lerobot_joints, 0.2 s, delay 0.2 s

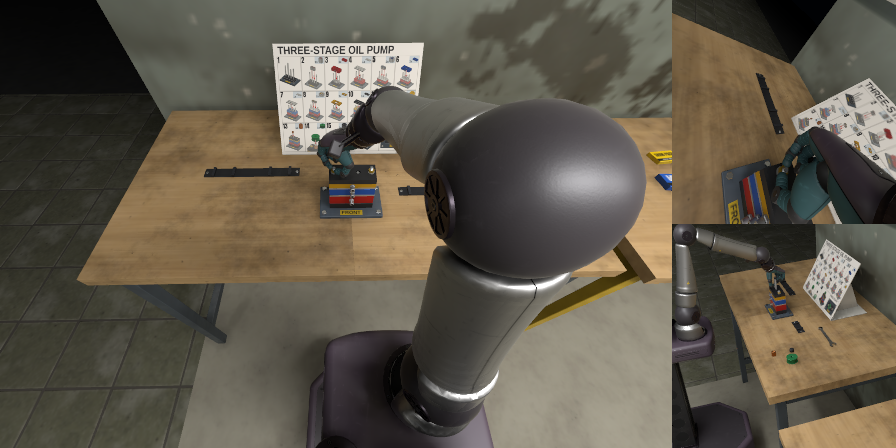R joints -39 13 -33 104 45 42 -66, 505 168 119, 0 0 -100, 68 73 0, 2, tips 19 34 107, 18 58 108, 7 45 69, -10 42 62, -22 40 56. Torso joints 569. Camera 14 156 594, 57 1 -82, 2 -100 0
{"j1.pos": -39.4, "j2.pos": 13.1, "j3.pos": -32.6, "j4.pos": 104.2, "j5.pos": 45.3, "j6.pos": 42.4, "j7.pos": -66.3, "grip.pos": 2, "thumb_x.pos": 19.0, "thumb_y.pos": 34.4, "thumb_z.pos": 106.6, "index_x.pos": 18.3, "index_y.pos": 58.1, "index_z.pos": 108.1, "middle_x.pos": 6.6, "middle_y.pos": 44.8, "middle_z.pos": 68.8, "ring_x.pos": -9.7, "ring_y.pos": 42.2, "ring_z.pos": 61.5, "little_x.pos": -21.6, "little_y.pos": 40.3, "little_z.pos": 55.6, "t1.pos": 568.7}

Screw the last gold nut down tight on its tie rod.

{"j1.pos": -39.4, "j2.pos": 13.0, "j3.pos": -32.6, "j4.pos": 104.3, "j5.pos": 45.3, "j6.pos": 42.3, "j7.pos": -66.3, "grip.pos": 6, "thumb_x.pos": 13.0, "thumb_y.pos": 32.3, "thumb_z.pos": 105.7, "index_x.pos": 24.0, "index_y.pos": 61.5, "index_z.pos": 107.2, "middle_x.pos": 6.5, "middle_y.pos": 44.8, "middle_z.pos": 68.0, "ring_x.pos": -9.8, "ring_y.pos": 42.1, "ring_z.pos": 60.9, "little_x.pos": -21.2, "little_y.pos": 40.4, "little_z.pos": 55.1, "t1.pos": 568.7}
